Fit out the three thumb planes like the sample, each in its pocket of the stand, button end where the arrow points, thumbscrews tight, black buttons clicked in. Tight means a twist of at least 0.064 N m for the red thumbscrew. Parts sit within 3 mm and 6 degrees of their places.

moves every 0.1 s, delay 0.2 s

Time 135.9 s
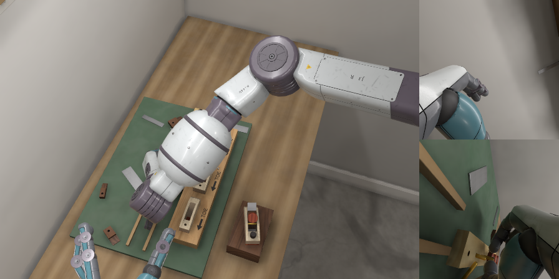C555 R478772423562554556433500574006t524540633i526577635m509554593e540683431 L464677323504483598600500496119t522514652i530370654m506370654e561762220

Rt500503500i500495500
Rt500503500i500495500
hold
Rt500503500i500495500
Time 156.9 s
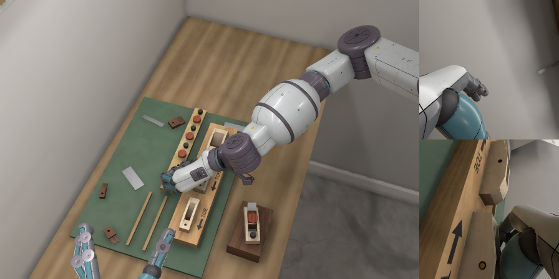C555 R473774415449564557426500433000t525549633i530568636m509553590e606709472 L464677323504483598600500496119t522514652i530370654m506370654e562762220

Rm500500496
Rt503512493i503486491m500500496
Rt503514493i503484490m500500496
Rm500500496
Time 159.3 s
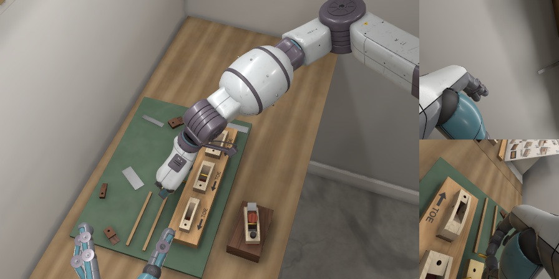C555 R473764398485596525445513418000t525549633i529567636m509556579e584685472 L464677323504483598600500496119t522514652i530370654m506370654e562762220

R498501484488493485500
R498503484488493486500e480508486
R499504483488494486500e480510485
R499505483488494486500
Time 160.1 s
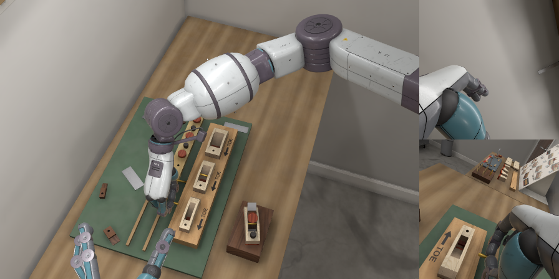C555 R474766385517598495463502407000t525549634i529567636m509556579e570693460 L464677323504483598600500496119t522514652i530370654m506370654e561762220

R506506497t502510495i501488493
R504504499500500499500t501506497i500492495m500500499
Ri499493495
hold
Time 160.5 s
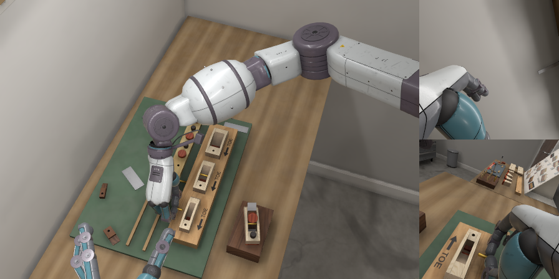C555 R476769383521598492465500406000t525548634i531567636m509556578e570696459 L464677323504483598600500496119t522514652i530370654m506370654e561762220

hold
R502500499501500505500t502505497i501493496m500500501
R504500498502500508500t502504498i501494497
R505499499502499506500i501495497
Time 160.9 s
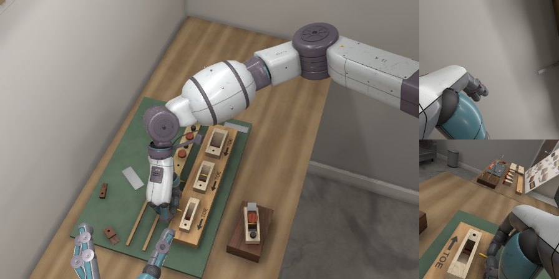C555 R476769382519598493465500406000t524548633i527567636m509556578e570696459 L464677323504483598600500496119t522514652i530370654m506370654e561762220

R504499499t501503499i501496498
R503500499500500501500t501502499m500499501
R503501498i501497498m500499503
hold
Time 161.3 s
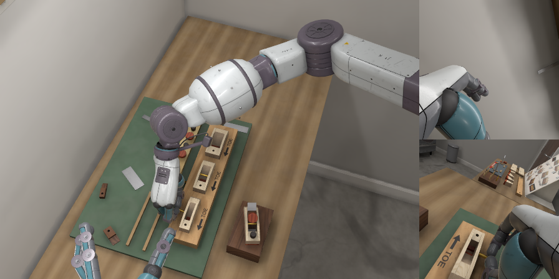C555 R478769382513599495466500406000t524548634i528567636m509556579e573696462 L464677323504483598600500496119t522514652i530370654m506370654e561762220

Rt500502499m500500503
Rm500500503
hold
Rm500499502
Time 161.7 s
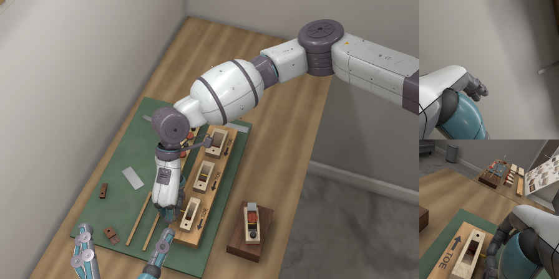C555 R478769382513599495466499406000t524548633i528567636m509555583e573696462 L464677323504483598600500496119t522514652i530370654m506370654e561762220

hold
R501500501
R502499502e501496502
R501498502
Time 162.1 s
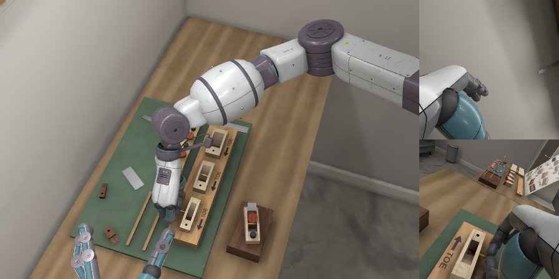C555 R478769382513599495466499406000t524548633i528567635m509554585e574696462 L464677323504483598600500496119t522514652i530370654m506370654e561762220

hold
hold
hold
hold
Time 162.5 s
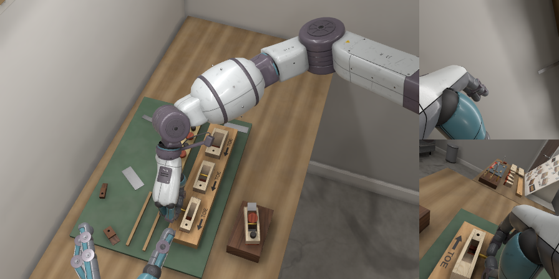C555 R478768382513599495466499406000t524548633i528567635m509554585e574695462 L464677323504483598600500496119t522514652i530370654m506370654e561762220

R500501499
hold
R500502499
hold
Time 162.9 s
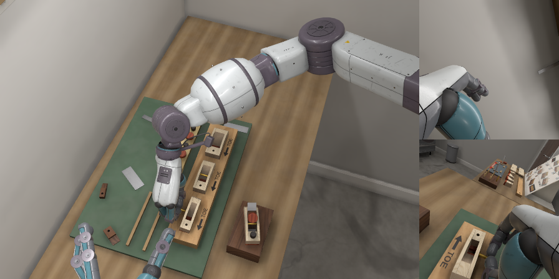C555 R478769382513599495466499406000t524548633i528567635m509554585e574695462 L464677323504483598600500496119t522514652i530370654m506370654e561762220

R500502499
R500502499
hold
hold
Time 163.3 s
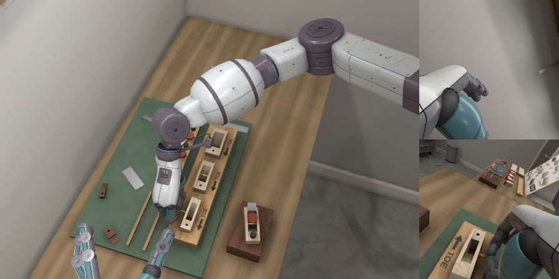C555 R478769382513599495466499406000t524548633i528567635m509554585e573695462 L464677323504483598600500496119t522514652i530370654m506370654e561762220

hold
R500499500
hold
R500498501
hold
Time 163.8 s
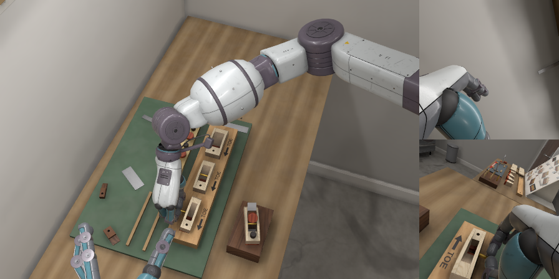C555 R478769382513599495466499406000t524548633i528567635m509554585e573695462 L464677323504483598600500496119t522514652i530370654m506370654e561762220

hold
hold
R497500501
R493500502
